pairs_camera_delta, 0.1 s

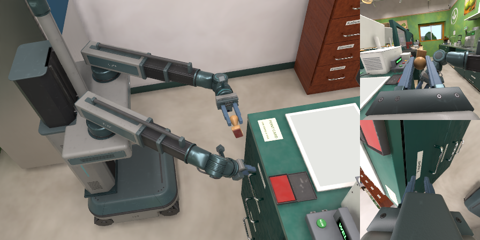R 274 201 1259, 64 19 75, -72 51 48, 23. L 195 5 1140, 13 65 -75, -98 19 0, 29. Camera 1373, -11 -62 -78

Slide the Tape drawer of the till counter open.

R: position x=+2 y=+15 z=+20 rotation rx=+0.4 ry=+0.6 rz=-0.5 | L: position x=+3 y=+14 z=+19 rotation rx=-0.8 ry=+0.2 rz=+0.0 grip=-29
